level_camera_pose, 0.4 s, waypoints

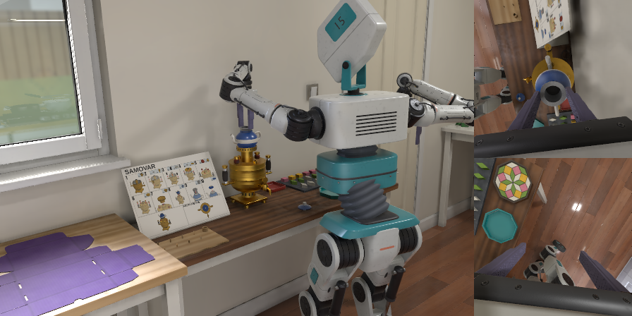R 701 432 1866, 0 100 0, 80 0 -61, 128. L 26 359 1963, 0 100 0, -60 0 80, 61. Base. Camera 730, -1 25 97, 100 4 0
R675608716500600500580500439128 L507590741500600500440500580061 B500500500

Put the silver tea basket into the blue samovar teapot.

L507592741500600500440500580051
